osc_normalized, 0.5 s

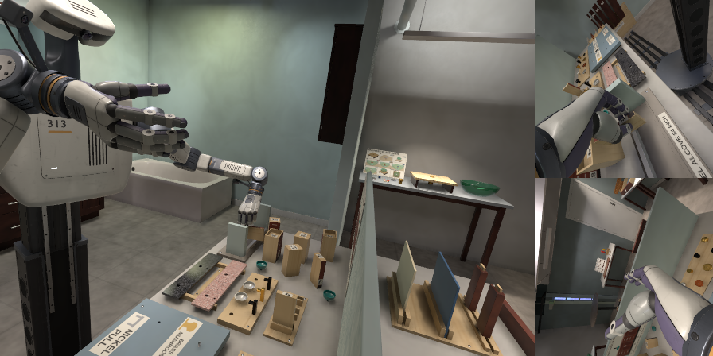R 499 -18 566, 44 89 12, 83 -35 -43, 96, tips 15 -12 123, 21 106 124, 4 106 125, -13 107 122, -28 104 102. L 215 551 100, 6 3 -100, -29 96 1, 4, tips 16 -35 124, 24 -55 125, 6 -54 125, -10 -42 56, -22 -41 51. Base. Camera 878 -285 579, -55 80 -24, 80 59 11

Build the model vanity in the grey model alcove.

[0.000, 0.000, 0.000, 0.000, 0.000, 0.000, -1.00, 0.000, 0.000, 0.000, 0.000, 0.000, 0.000, 0.000, 0.000, 0.000, 0.000, 0.000, 0.000, 0.000, 0.000, 0.000, -0.038, -0.025, -0.054, 0.157, -0.523, -0.040, 1.00, 0.000, 0.000, 0.000, 0.000, 0.000, 0.000, 0.000, 0.000, 0.000, 0.000, 0.000, 0.000, 0.000, 0.000, 0.000, 0.000, 0.000, 0.000]
